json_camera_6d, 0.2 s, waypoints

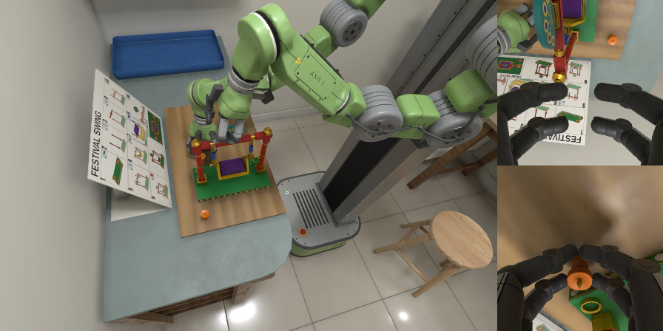R -167 -47 938, -12 68 73, 96 25 -8, 0, tips 18 -9 143, 18 7 142, -18 18 146, -18 -20 146. L -77 -84 603, -41 50 76, 26 86 -43, 23, tips 19 20 130, 18 -19 130, -18 -19 130, -18 19 130. Base. Camera 813, 8 -54 -84
{"right": {"position": [-0.167, -0.047, 0.938], "rotation": [0.239, -0.691, 0.682, 0.964, 0.255, -0.080], "gripper": 0.000, "thumb": [0.018, -0.009, 0.143], "index": [0.018, 0.007, 0.142], "middle": [-0.018, 0.018, 0.146], "ring": [-0.018, -0.020, 0.146]}, "left": {"position": [-0.077, -0.084, 0.603], "rotation": [0.874, -0.019, 0.486, 0.259, 0.864, -0.432], "gripper": 0.023, "thumb": [0.019, 0.020, 0.130], "index": [0.018, -0.019, 0.130], "middle": [-0.018, -0.019, 0.130], "ring": [-0.018, 0.019, 0.130]}, "base": [0.000, 0.000, 0.000]}

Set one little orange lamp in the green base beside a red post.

{"right": {"position": [-0.167, -0.047, 0.937], "rotation": [0.239, -0.691, 0.682, 0.964, 0.255, -0.080], "gripper": 0.000, "thumb": [0.018, -0.010, 0.143], "index": [0.018, 0.008, 0.143], "middle": [-0.018, 0.005, 0.142], "ring": [-0.018, -0.007, 0.142]}, "left": {"position": [-0.077, -0.084, 0.603], "rotation": [0.874, -0.020, 0.485, 0.259, 0.864, -0.432], "gripper": 0.023, "thumb": [0.019, 0.020, 0.130], "index": [0.018, -0.020, 0.131], "middle": [-0.018, -0.019, 0.130], "ring": [-0.018, 0.019, 0.130]}, "base": [0.000, 0.000, 0.000]}
